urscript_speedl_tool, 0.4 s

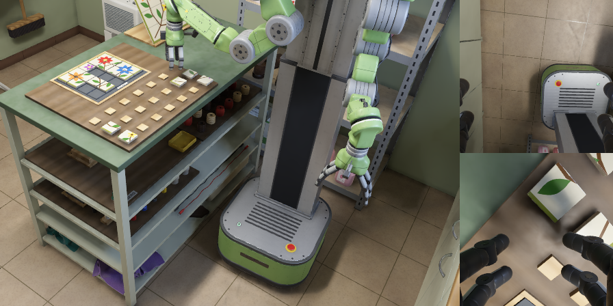R -140 963 1621, -1 100 1, 24 2 -97, 51, tips 18 -34 146, 18 34 147, -18 34 146, -18 -34 146. L 426 984 995, 0 100 0, -89 0 46, 126, tips 18 74 147, 18 -74 147, -18 -74 147, -18 74 147. Base. Camera 1034, 5 66 75, 100 -8 0

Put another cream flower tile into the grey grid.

speedl(in_tool([0.217, 0.138, 0.009, -0.02, 0.01, 1.56]), a=5) # right
rq_move(151) # right
set_thumb([0.000, 0.000, 0.000]) # right
set_index([0.000, 0.000, 0.000]) # right
set_middle([0.000, 0.000, 0.000]) # right
set_ring([0.000, 0.000, 0.000]) # right
speedl(in_tool([0.000, 0.000, 0.000, 0.00, 0.00, 0.00]), a=5) # left
rq_move(0) # left
set_thumb([0.000, 0.000, 0.000]) # left
set_index([0.000, 0.000, 0.000]) # left
set_middle([0.000, 0.000, 0.000]) # left
set_ring([0.000, 0.000, 0.000]) # left
set_base([0.000, 0.000, 0.000])
